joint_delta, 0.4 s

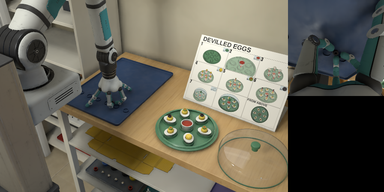R joints -5 53 120 0 7 120, 451 33 3, 0 0 -100, -42 -91 0, 26, tips 0 -21 132, 112 -37 129, 12 17 132, -12 17 132, -109 -35 132. Torso joints 863. Base. Camera -402 -757 867, 66 47 -58, 56 -83 -4

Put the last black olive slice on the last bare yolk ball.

R500501500494499506487t500508500i500500500m496494501r504494501l497499496 B500500500
